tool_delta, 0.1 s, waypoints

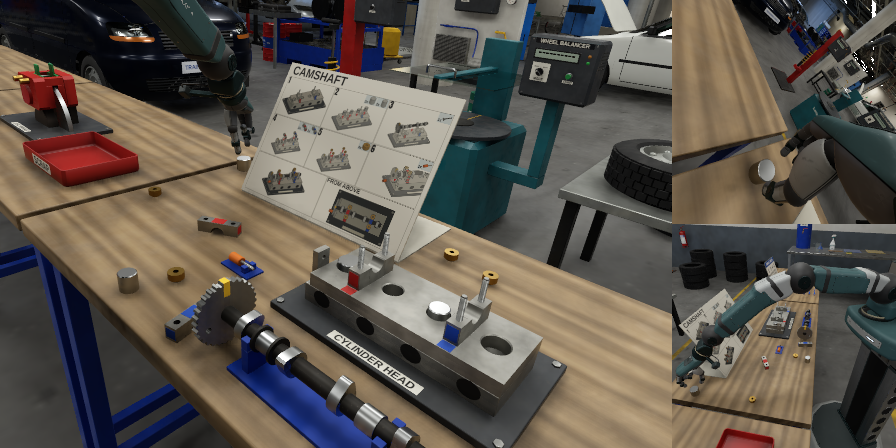R -201 365 1115, 10 99 -2, 20 0 98, 27, tips 15 17 124, 15 76 125, 6 43 74. Base. Camera 1279, 3 45 89, 100 -7 0

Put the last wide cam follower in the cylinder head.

R501503509500499500501t500501500i500500500m500500499 B500500500
